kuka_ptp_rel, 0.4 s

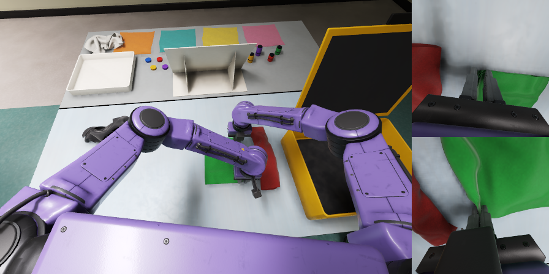R joints 80 14 58 67 -67 -64 -115, 537 -93 25, 0 -1 -100, -10 100 0, 6. L joints 74 -10 61 76 -80 -73 118, 353 -122 26, 0 0 -100, -10 100 0, 16. Torso joints 813. Base. Head 6 60. Camera 116 7 772, 49 5 -87, 10 -100 0

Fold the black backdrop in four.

R: PTP_REL {A1 0.01, A2 0.48, A3 -0.04, A4 -0.11, A5 0.15, A6 0.08, A7 -0.68}
R: GRIP(19.2)
L: PTP_REL {A1 -0.31, A2 -0.99, A3 0.08, A4 -1.41, A5 0.48, A6 -0.14, A7 -0.44}
L: GRIP(20.0)
